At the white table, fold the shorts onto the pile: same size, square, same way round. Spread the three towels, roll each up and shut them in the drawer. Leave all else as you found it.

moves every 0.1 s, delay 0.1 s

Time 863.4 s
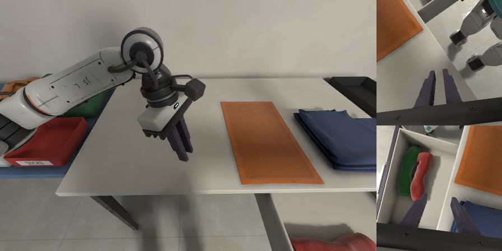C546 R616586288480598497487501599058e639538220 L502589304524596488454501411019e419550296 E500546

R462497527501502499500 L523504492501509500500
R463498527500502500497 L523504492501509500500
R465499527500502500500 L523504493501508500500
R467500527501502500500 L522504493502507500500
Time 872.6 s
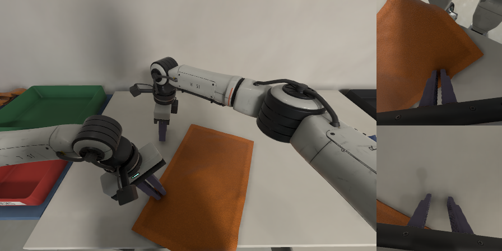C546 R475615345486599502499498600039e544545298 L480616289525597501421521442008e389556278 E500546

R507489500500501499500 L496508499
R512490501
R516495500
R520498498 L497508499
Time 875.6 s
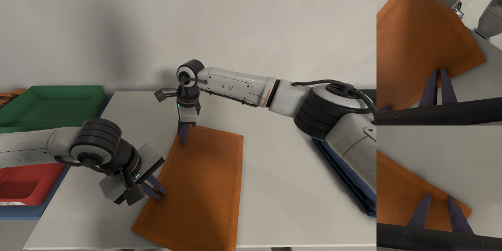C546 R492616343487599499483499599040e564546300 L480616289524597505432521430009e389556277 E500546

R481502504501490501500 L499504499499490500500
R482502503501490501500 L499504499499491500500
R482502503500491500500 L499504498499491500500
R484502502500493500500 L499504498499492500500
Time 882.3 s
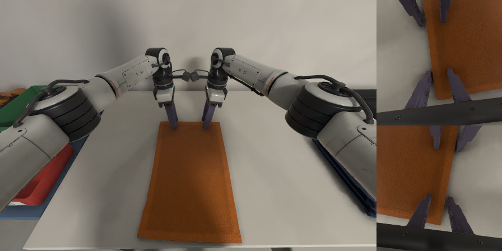C546 R518616361486599490499509600039e559545300 L486616361514599491501491400039e445547299 E500546

R500500500 L500499500499500500500
L500500500
R500501500 L501502500500500500500
R500502500 L501503500
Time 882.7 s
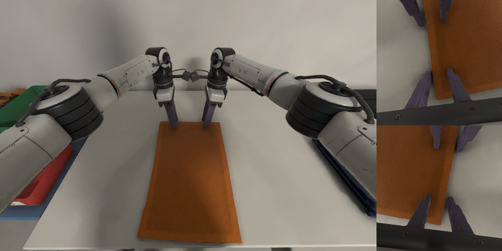C546 R518616361486599491499509600039e559545300 L486616361514598490501490401039e447547299 E500546

L500503500
R500501500 L500503500
R500502500
R500502499500500500494 L500503499500500500494
R500502498 L500503497499500500500
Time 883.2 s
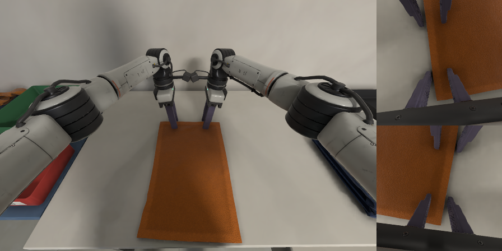C546 R518617361486599491499509600039e560545300 L486617362514599491501490400039e447547299 E500546

R500502496499500500487 L500503496498500500488
R500501495498500500500 L500503494
R500501495498500500492 L500503493498500500490
R499501495498500500500 L500502494497500500500
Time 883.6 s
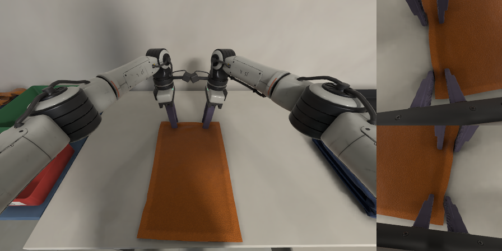C546 R518617360486598490499510599019e561546300 L486617360514598490501490401022e444548299 E500546

R500501495498500500494 L500502495497500500490
R500501496497500500500 L500502494497500500500
R500501497497500500495 L500502495498500500496
R500501496498500500500 L500502496498500500500
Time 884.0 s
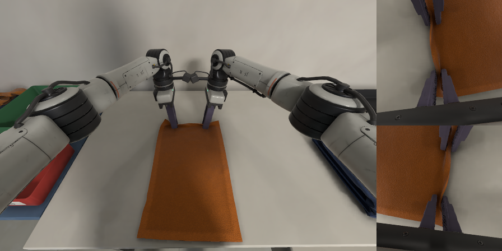C546 R518617358486598487499513599013e561546300 L486617359514598487501487401013e445548299 E500546

R500502497499500500495 L500503497498500500500
R500502498499500500500 L500503498498500500495
hold
hold
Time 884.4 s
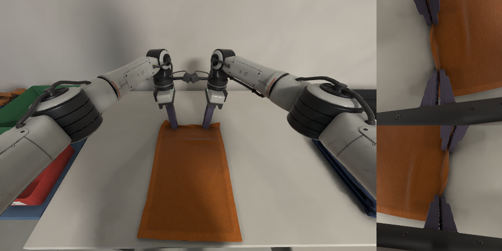C546 R518616357486598485499515599003e560546300 L486617357514598485501484401005e447548299 E500546

hold
hold
R500500501503500500500 L500500501503500500500
R500498501506500500500 L499498501507500500500
R500495500510500500500 L499495500510500499500
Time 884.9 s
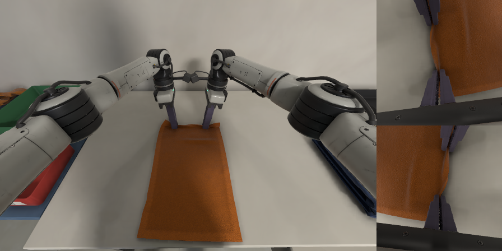C546 R518616357486598487500514599003e562546300 L486616357514598486501486401005e445548299 E500546

R501492500512500500500 L499492499512500499500
R501492499512500500500 L499491499513500500500
R500493498512500500500 L500492498513500500500
R500493497513499500500 L500493497513500500500
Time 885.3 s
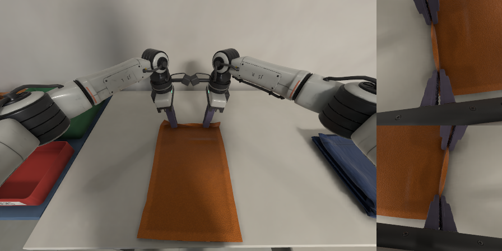C546 R518613357486599503500497600003e577544298 L486613357514599503501503400005e428549298 E500546

R500493495513499500500 L500493495513500500500
R501494493513500500500 L500494493513500500500
R500495493513500500500 L500495493513500500500
R500497493512500500500 L500498493513500500500
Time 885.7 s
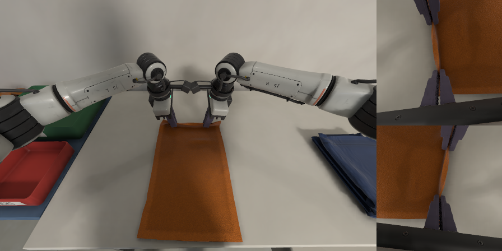C546 R518611355486597522499477597003e588543295 L486611355514596523501523403005e416550295 E500546

R500500493512500500500 L499500493512500500500
R500501493513500500500 L499501492512500500500
R501502492513500500500 L500502492513500500500
R501503492513500500500 L500502492513500501500
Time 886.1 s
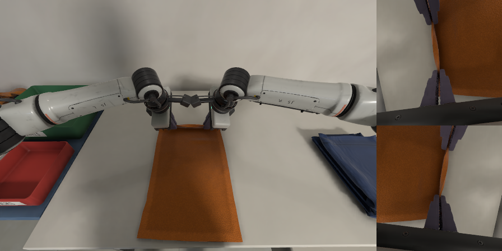C546 R518610352486590541499459591003e595543292 L486610352514590541501541409005e409551292 E500546

R500503492513500500500e510513493 L500503492513500501500e491513493
R500505492512500500500e508526492 L500505492512500500500e493521491
R500506492511500500500e506537489 L499506493511500500500e494525489
R500506494509500500500e504535489 L500505494509500500500e498521491
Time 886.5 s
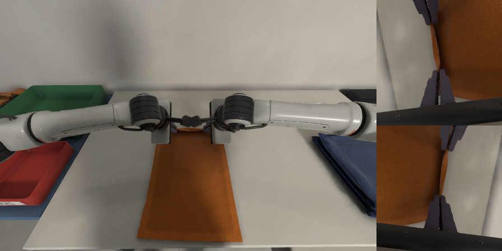C546 R518611348486581557499443582002e600549289 L486611348514581557501558418005e405557288 E500546

R500504496507500500500e502525491 L500505496507500500500e498516493
R500502498e501513495 L500503498504500500500e499510496
hold
hold
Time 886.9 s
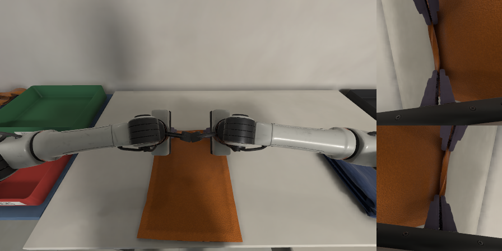C546 R518613346485575564499435576002e601561285 L486613346514575565501566425005e403564285 E500546

R500501500501500500500
hold
hold
hold
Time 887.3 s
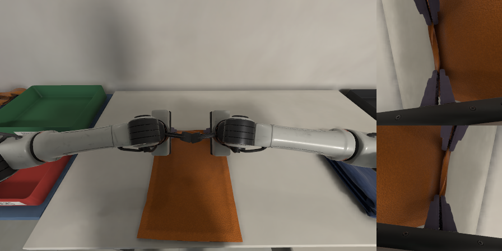C546 R518613346485575565499434575002e601561285 L486613346514575565501566424005e404564285 E500546

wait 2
R501498501500501500511 L500499500500500500510
R501497501500501500517e499504499 L500498500500500501515e502505499
R501497502e499507498 L500497500
R500498502499500500500e498507498 L500498501
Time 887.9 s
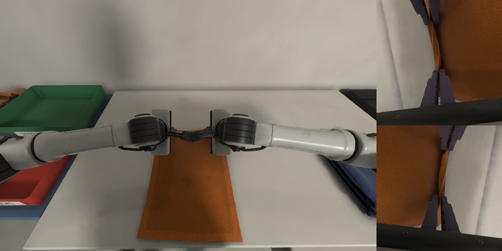C546 R518612346486575565500435576019e601562284 L486613346513575565500565424014e404565285 E500546

R500498502e498505499 L500497502499500500500
R500499500499500500500e498505499 L499498500
R501499495497500500500e500505498 L499499495497500499500
R501498490495499500504e502499499 L499499491495500499503
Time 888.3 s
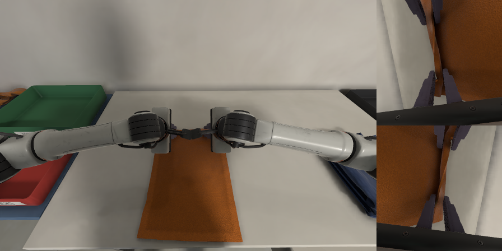C546 R519612346486576563500436577019e600564284 L486612346513576564500564423020e404565285 E500546

R501496487493499501500 L499497488493501499500
R501494487490499501506 L499495486490501499503
R501490489488500500500 L499491488488500500500
R500487492487500500503 L500487491487500500503
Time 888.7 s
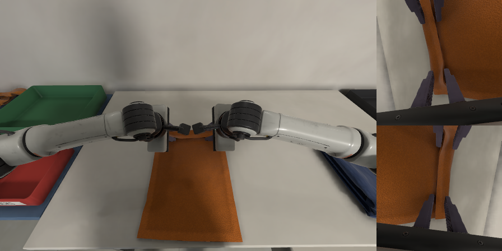C546 R519609341485585551499448586025e601561285 L485610340515584552501552415026e403562286 E500546

R499486497486500500500 L501487496486500500500
R500489502486500500503 L500489502486500500503
R500491507486500500500 L500490507486500500500
R500493510486500500500 L500491510486500500500
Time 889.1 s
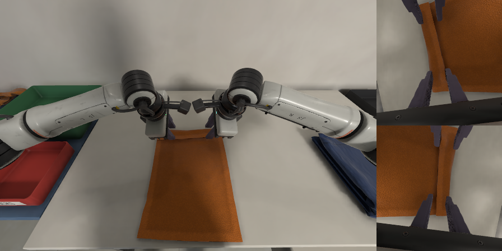C546 R519604340485592535499465593031e598558288 L486605340515592535500536407032e406558289 E500546

R500495511486500500500 L500494511486500500500
R500497511486500500504 L500497511486500500504
R500501510487500500500 L500501511486500500500
R500505510487501500500 L500504511487500500500
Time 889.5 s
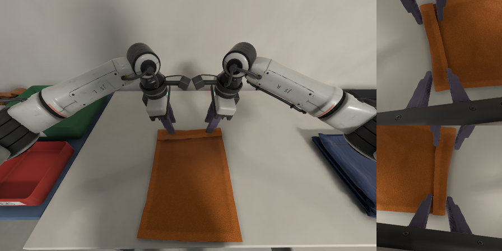C546 R519602345484598514499486599035e590554293 L486603344515598514500514401036e413554293 E500546

R500506509490501500500 L500506509490500500500
R500505506493500500500 L499506506493499500500
L500504503
R500502501499500500500
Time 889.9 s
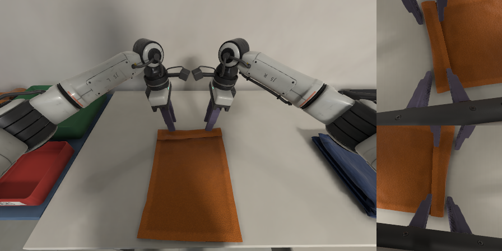C546 R519605348484599500499500600035e582552296 L486605348516599500501500400036e422552296 E500546

R501501500
hold
L499501500499500500500
R500504502498500498500 L499504500498500501500
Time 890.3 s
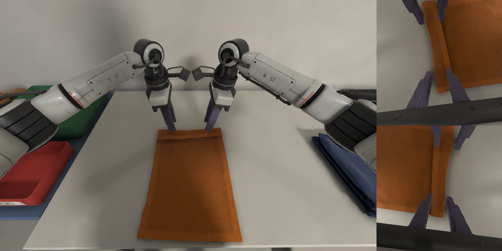C546 R519605348484599500499500600035e581552296 L486605348516599500501500400036e422552296 E500546

R501509503496500497495 L499508500496501502500
R500512503494500497500 L499512500493501503500
R500515503493500497500 L499515500492500504500
R500516503494500497500 L500516500494500503500
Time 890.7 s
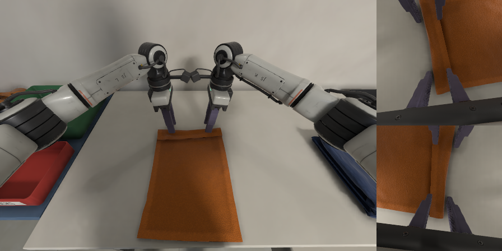C546 R519609349488599492500508600035e577552297 L485609348512599492500492400036e426552297 E500546

R501516502495500498500 L500516500497500501500
R500513501497500500500 L500513501498500500500
R500509500498500500500 L500509501
R501505500 L500505500
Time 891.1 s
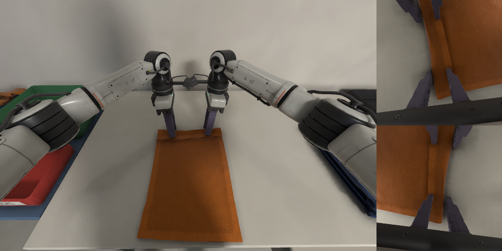C546 R519615350490598485500515599030e569553298 L485615348511599487500487401036e432554298 E500546

L500502500500500500500
hold
hold
R499500501500500501496 L500500500500500500493
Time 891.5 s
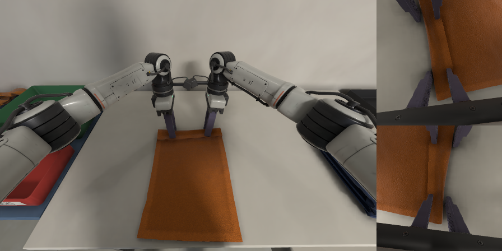C546 R519616350490598485500515599030e568553298 L485616348510599486500486401036e432554298 E500546

R499500501500500501491 L501499500500500500490
L501499501501500500490
R499500501502500500487 L501500501502500500500
L500500502502499500490
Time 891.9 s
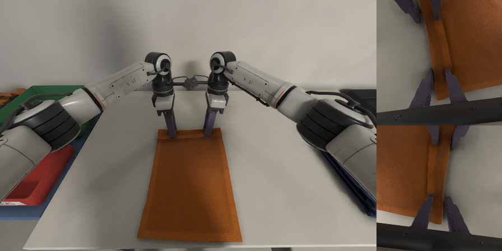C546 R519616350489598485500515599027e568553298 L485616348510599487500487401026e432554298 E500546

R500500501502500500495 L500500502502500500490
R501501502502500500500 L500500502502500500492
R501501501503500500493 L499501501501500500492
R500500501502500500493 L499501501501500500494
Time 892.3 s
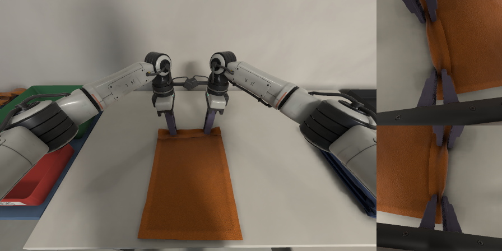C546 R519616351489599489499511599007e570553298 L486616349510599490501490400007e431554298 E500546

R500502501502500500500 L500501501502500500500
R500502502502500500500 L500502502
R501502501502500500500 L500502502501500500500
R500502501501500500490 L500501501501500500500
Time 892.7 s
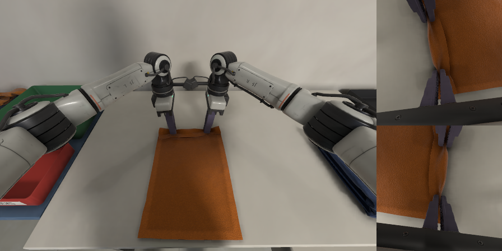C546 R519615351489599492499508600006e572554298 L485615349511599492501492400006e430554298 E500546

R500502501501500500500 L500501501501500500490
L500502501
hold
hold
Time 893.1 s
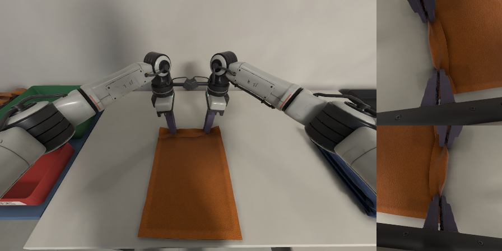C546 R519615351489599493499507600004e573554298 L486615349511599493501493400004e429554297 E500546

hold
R501499504503500501500 L500499503503500500500
R501495506507500501500 L499495506507500500500
R501493508509500501500 L499491509509500499500
R501491511510500501500 L500489511510500499500
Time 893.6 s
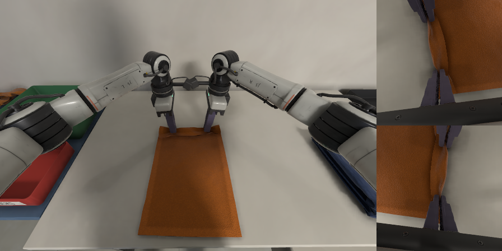C546 R519614352489599498499502600004e576554297 L485614350511599498501498400004e427554297 E500546

R501490514510500501500 L500490514510500499500
R499491516510500500500 L500492515510500500500
R500494517509501500500 L500494516508500500500
R500495516507500500500 L500495516507500500500
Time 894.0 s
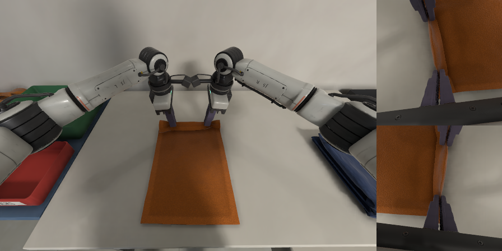C546 R519610358488599512499488599004e580553296 L485610356512599512501512401004e423553296 E500546

R500496516506500500500 L500496517507500500500
R500496517506500500500 L500497517506500500500
R500497517506500500500 L500497517506500500500
R500497517506500500500 L500497517506500500500
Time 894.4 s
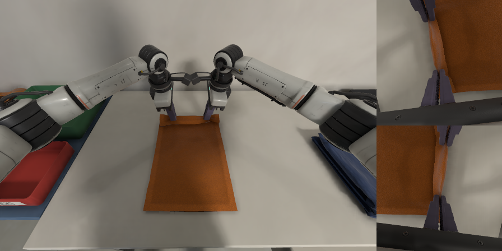C546 R519608365488597521500479598004e579552297 L485608363512597521501521402004e424552297 E500546

R500498517506500500500 L500498517505500500500
R500498517505500500500 L500498517505500500500
R500498517505500500500 L500498517505500500500
R500498517504500500500 L500498516504500500500
